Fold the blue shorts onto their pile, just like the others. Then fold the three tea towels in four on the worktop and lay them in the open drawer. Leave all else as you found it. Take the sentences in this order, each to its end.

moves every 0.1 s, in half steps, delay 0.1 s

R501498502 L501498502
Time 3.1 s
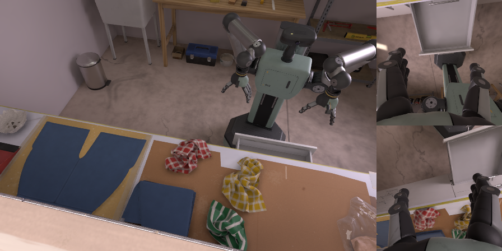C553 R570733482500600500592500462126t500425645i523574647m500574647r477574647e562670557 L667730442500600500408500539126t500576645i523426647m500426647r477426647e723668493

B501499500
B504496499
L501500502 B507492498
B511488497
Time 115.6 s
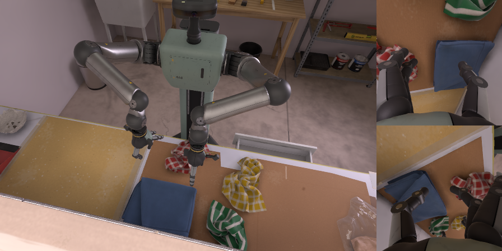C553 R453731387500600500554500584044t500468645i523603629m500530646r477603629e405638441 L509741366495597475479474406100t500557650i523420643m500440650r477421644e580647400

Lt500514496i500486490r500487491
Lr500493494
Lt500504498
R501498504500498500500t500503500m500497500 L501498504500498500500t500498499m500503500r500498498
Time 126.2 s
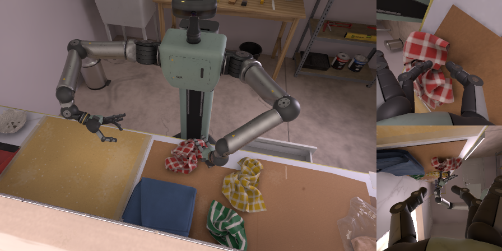C553 R415734414585550481522500598049t500466645i523603629m500533646r477603629e363678506 L524773405479584550533555423027t500523645i523397629m500479646r477399630e597670399

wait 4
L504498499
hold
hold
hold
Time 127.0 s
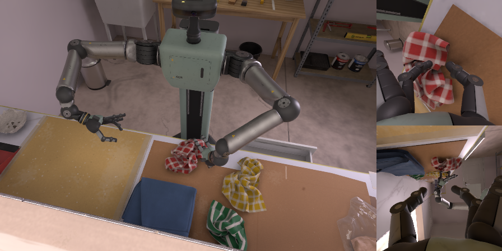C553 R415734414585550481522500598049t500466645i523603629m500533646r477603629e363678506 L524773405478584550533554423026t500523645i523397629m500479646r477399630e597670399

Lt500497500m500502500r500499499
Lt500495500m500504500
hold
Lt500495500m500504500
Lt500495500m500504500
Lm500504500
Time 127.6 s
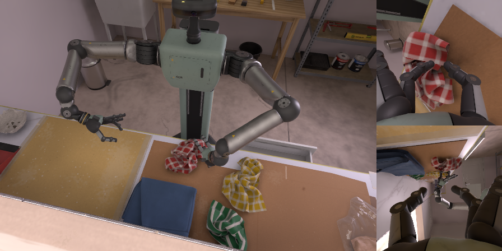C553 R415734414585550481522500598049t500466645i523603629m500533646r477603629e363678506 L524773405478584550533554423016t500517645i523397629m500484646r477399631e597670399

Lt500495500m500504500
Lt500495500m500504500
Lm500504500
Lt500495500m500504500
Lt500495500m500504500
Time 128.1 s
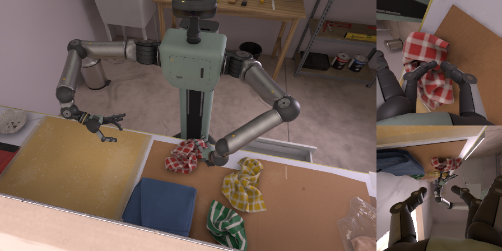C553 R415734414585550481522500598049t500466645i523603629m500533646r477603629e363678506 L524773405478584550533554423005t500511645i523397629m500489646r477399631e597670399

Lm500504500
Lt500495500m500504500
Lt500495500m500504500
Lt500495500m500505500
Lt500495500m500506500
Lm500507499
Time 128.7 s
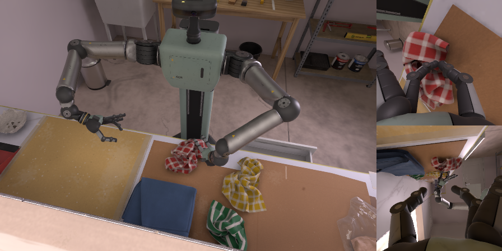C553 R415734414585550481522500598049t500466645i523603629m500533646r477603629e363678506 L524773405478584550533554423000t500506647i523397629m500492649r477399631e597670399

Lt500495498m500507497
Lt500487493i500504503m500519490r500501500
Lt500479488i500506505m500531481r500503502
Lt500474484i500506505m500538474r500505504
Li500506505m500538474r500505504
Li500506505r500504503
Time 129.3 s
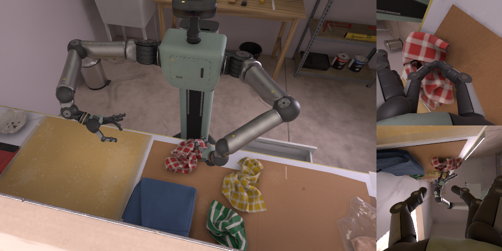C553 R415734414585550481522500598049t500466645i523603629m500533646r477603629e363678506 L524773405478584550533554423000t500504645i523402633m500493648r477405636e597670399

Li500507505r500503502
Li500507504
Li500506504r500501501
Li500507504r500502501
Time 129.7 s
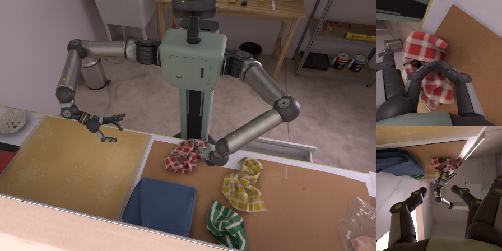C553 R415734414585550481522500598049t500466645i523603629m500533646r477603629e363678506 L524773405478584550533554423000t500504645i523410639m500493648r477410639e597670399

Li500507504
Li500505503r500501500
Li500504502
hold
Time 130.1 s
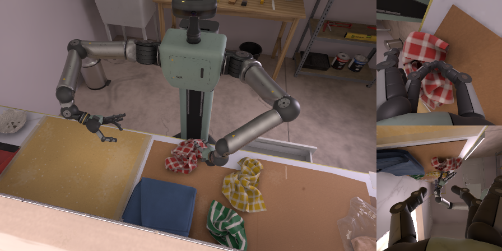C553 R415734414585550481522500598049t500466645i523603629m500533646r477603629e363678506 L524773405478584550533555423000t500504645i523418644m500493648r477416643e597670399

Lr500495497
Li500501500
Li500501500
L502496501i500502500
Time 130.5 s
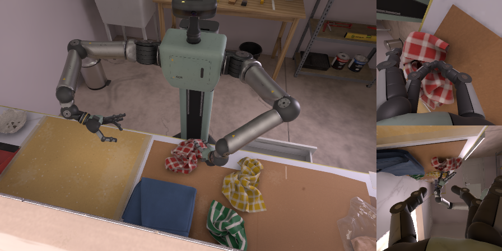C553 R415734414585550481522500598049t500466645i523603629m500533646r477603629e363678506 L524773405478584550533554423000t500504645i523420644m500493648r477413641e597670399

L504490499i500502501
L503484497
L505480496
L505478496
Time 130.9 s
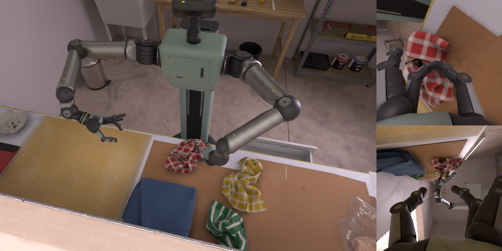C553 R415734414585550481522500598049t500466645i523603629m500533646r477603629e363678506 L524771404478584550533554423000t500504645i523422645m500493648r477411640e598669399

L505478494e494482502
L503480495
L503482497t500503500i500491495m500502499r500495496
L504490501i500484491r500491493
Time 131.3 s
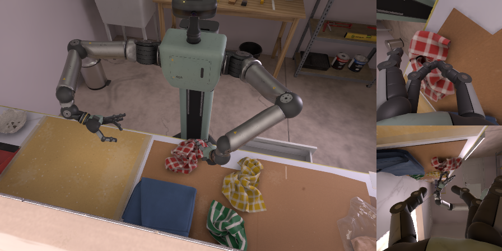C553 R415734414585550481522500598049t500466645i523603629m500533646r477603629e363678506 L525766403478584550533554423000t500504645i523422645m500493648r477411640e598665400

Lt500503499i500482489m500501499r500490492
Lt500500498i500486490m500504498r500490492
Lt500498498i500492494m500506497
Lt500497498i500498499m500507497r500495496
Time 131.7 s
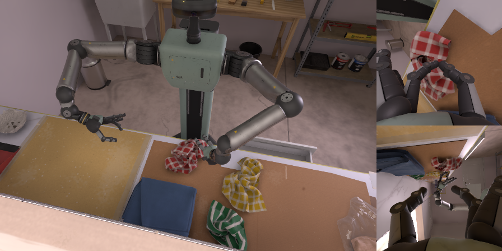C553 R415734414585550481522500598049t500466645i523603629m500533646r477603629e363678506 L525766403478584550533554423000t500508645i523404634m500493647r477405636e598665400

L502500499t500499499i500499500m500503498r500497498
L504504499t500507500i500499499m500494499r500496497
L504508499t500515500i500496497m500486500r500496497
L505512496t500515500m500485500r500496496
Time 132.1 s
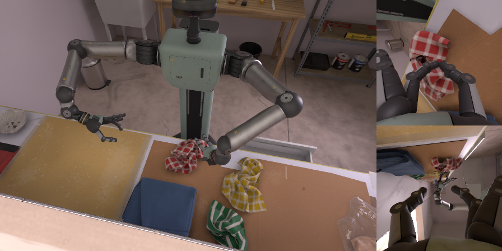C553 R415734414585550481522500598049t500466645i523603629m500533646r477603629e363678506 L525766403479584550533555423002t500510644i523402633m500491646r477401633e598665400

L505514496m500490500r500497497
L504514499i500496496
L502514501t500502500m500499500
L502514501r500499499
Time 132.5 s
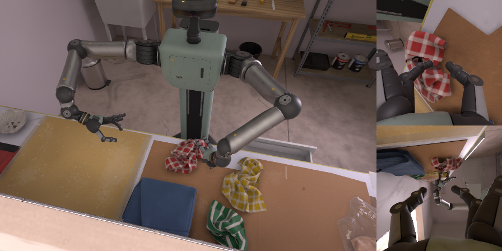C553 R415734414585550481522500598049t500466645i523603629m500533646r477603629e363678506 L525770402478584550533555423026t500523644i523400631m500479646r477398630e597667400

L502514501i500497498
L501514504t500499500m500501500
L500514508i500497497
L499512511
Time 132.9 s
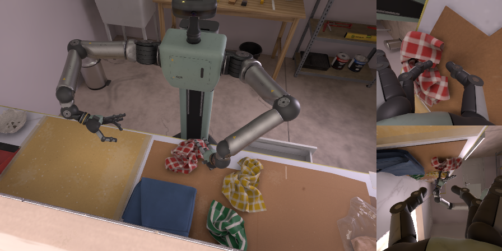C553 R415734414585550481522500598049t500466645i523603629m500533646r477603629e363678506 L525773402478584550533555423026t500523645i523398630m500479646r477398629e597669399

L499510511
L497506511
L498506513t500501501
L499504511
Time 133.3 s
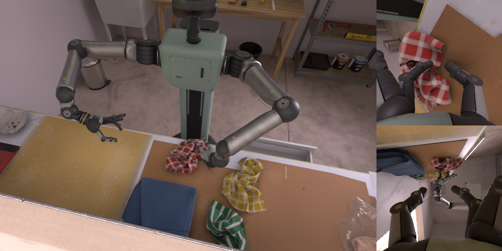C553 R415734414585550481522500598049t500466645i523603629m500533646r477603629e363678506 L524775404478584550533554423022t500520644i523397629m500480646r477397629e597670399

L500504508t500504502
hold
Lt500505502
Lt500506502
Lt500507503
hold
Lt500508503
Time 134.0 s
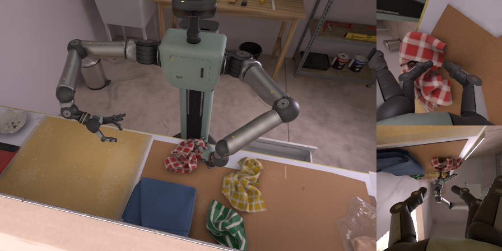C553 R415734414585550481522500598049t500466645i523603629m500533646r477603629e363678506 L524775405478584550533554423022t500519644i523397629m500480646r477397629e597670399

hold
L502504506t500509503
L502504508t500510503
L501504510
L501506510t500510502
L501506510
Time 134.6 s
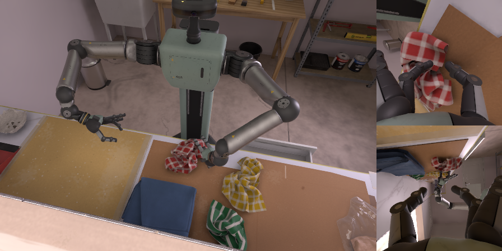C553 R415734414585550481522500598049t500466645i523603629m500533646r477603629e363678506 L524774405478584549533554423024t500521645i523397629m500480646r477397629e597670399

L501506510t500510502
L501506510
hold
hold
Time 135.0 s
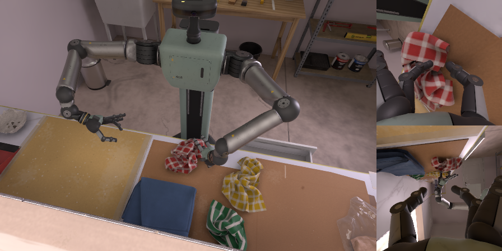C553 R415734414585550481522500598049t500466645i523603629m500533646r477603629e363678506 L523774406478584549533554422025t500523645i523397629m500480646r477397629e597670399

hold
hold
hold
Lt500508503
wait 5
Lt500501501m500502500
Lt500495500m500504500
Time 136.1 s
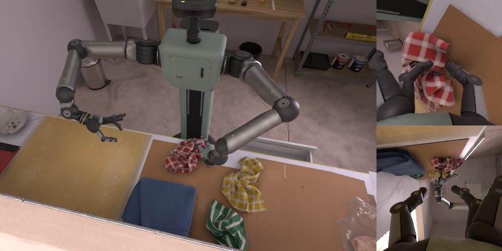C553 R415734414585550481522500598049t500466645i523603629m500533646r477603629e363678506 L523774406478584549533554423024t500521645i523397629m500480646r477397629e597670399

L504508505t500495500m500504500
Lt500495500m500504500
Lt500496500m500505500
Lt500496500
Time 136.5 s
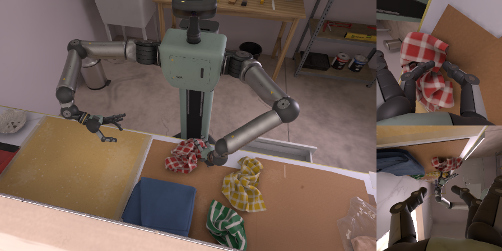C553 R415734414585550481522500598049t500466645i523603629m500533646r477603629e363678506 L523775406478584550533554423013t500515645i523397629m500484646r477397629e597671399

Lt500496500m500505500
Lt500496500m500505500
Lt500496500m500505500
Lt500496500m500505500
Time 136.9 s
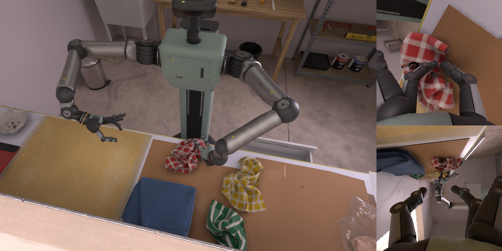C553 R415734414585550481522500598049t500466645i523603629m500533646r477603629e363678506 L523775407478584550533554423004t500511645i523397629m500490647r477397629e597671399

Lt500496500m500505500
Lt500496500m500506500
Lt500495500m500507499
Lt500494500m500508499
Lt500498499m500505498
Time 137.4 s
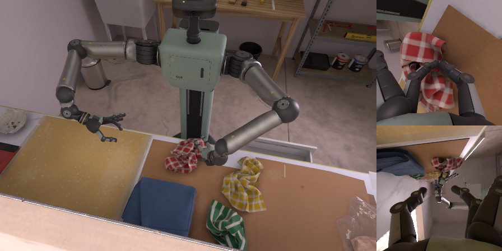C553 R415734414585550481522500598049t500466645i523603629m500533646r477603629e363678506 L523775407478584550533555423000t500508646i523397629m500492649r477397629e597671399

Lt500488494i500503503m500520490r500503503
Lt500479488i500506505m500533480r500505505
Lt500474484i500506505m500540472r500506505
Lt500476486i500506505m500536475r500506505
Li500506505m500537474r500506505
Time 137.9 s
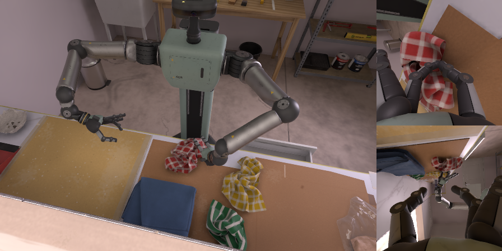C553 R415734414585550481522500598049t500466645i523603629m500533646r477603629e363678506 L523775407478584550533554423000t500505645i523402633m500496647r477401633e597671399

Li500507505r500507505
L502500501i500507505r500507505
hold
Li500505503r500505503
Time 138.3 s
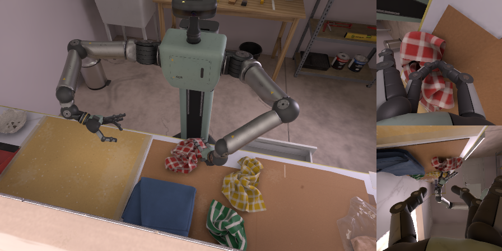C553 R415734414585550481522500598049t500466645i523603629m500533646r477603629e363678506 L523775407478584550533554423000t500505644i523409639m500495648r477409639e597671399

L502500501
hold
Li500503502r500503502
Li500503502r500503502
